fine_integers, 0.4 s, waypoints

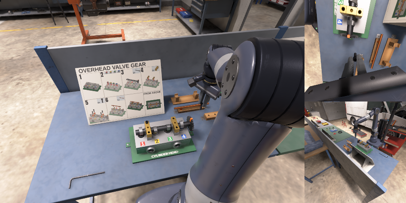R 415 -168 197, 1 -1 -100, 91 42 0, 11. Base. Head -11 46. Camera 20 137 666, 68 -14 -72, -20 -98 0
41502,-16796,19676,16786,26418,-65,1149,0,0,0,-1997,8010

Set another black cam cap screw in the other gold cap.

37542,-6970,19427,8609,30175,42,0,-2,-11,0,-2001,8010
